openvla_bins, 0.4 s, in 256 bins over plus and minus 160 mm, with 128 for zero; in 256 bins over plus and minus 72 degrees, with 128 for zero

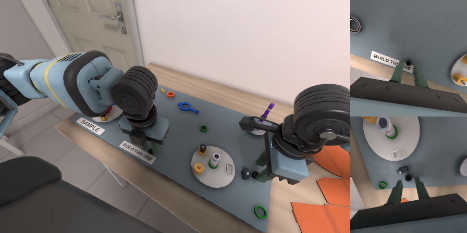R 223 138 366, 0 68 73, 34 -69 64, 33. L -76 91 424, 0 68 73, 94 25 -23, 26. Base. Head 22 47. Camera 415, 0 -68 -73

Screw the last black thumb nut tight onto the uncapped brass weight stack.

128 128 128 128 128 128 76 128 136 137 128 128 128 15 128 128 128 128 128
